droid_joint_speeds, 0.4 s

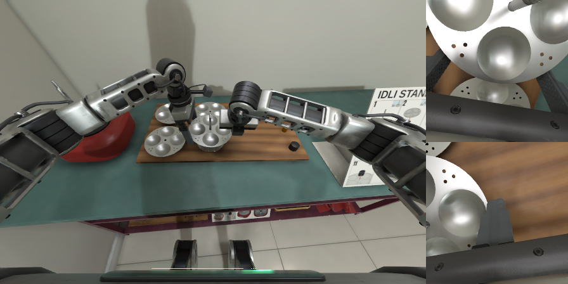R joints 66 27 -75 106 -134 94 75, 485 -79 80, 42 -3 -91, -6 -100 1, 0. L joints 69 25 -69 84 -104 92 -38, 493 75 79, -1 -17 -99, -100 5 0, 110. Torso joints 364. Base. Head 0 50. Camera 117 0 452, 64 0 -77, 0 -100 0

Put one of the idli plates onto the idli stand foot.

[-0.12, 0.01, -0.08, -0.06, -0.13, -0.15, 0.01, 1.00, -0.11, 0.00, -0.06, -0.06, -0.08, -0.14, -0.06, 0.00, 0.000, 0.000, 0.000, 0.000, 0.00, 0.00]
